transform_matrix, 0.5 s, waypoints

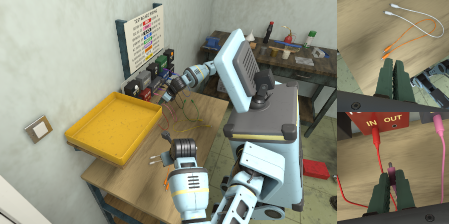R 645 -134 176, 58 4 -82, 8 -100 0, 11. L 352 299 276, 34 -28 -90, -64 -77 0, 4. Base. Camera 143 738 981, 34 -67 -66, -89 -46 1
right matrix: 0.813 0.076 0.578 0.645 0.062 -0.997 0.044 -0.134 0.579 0.000 -0.815 0.176; gripper: 0.011
left matrix: 0.688 -0.640 0.341 0.352 -0.575 -0.768 -0.282 0.299 0.442 -0.002 -0.897 0.276; gripper: 0.004
base: 0.000 0.000 0.000

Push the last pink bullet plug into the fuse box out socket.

right matrix: 0.814 0.027 0.580 0.672 0.022 -1.000 0.015 -0.140 0.580 0.001 -0.814 0.170; gripper: 0.000
left matrix: 0.688 -0.640 0.341 0.352 -0.575 -0.768 -0.282 0.300 0.442 -0.002 -0.897 0.276; gripper: 0.007
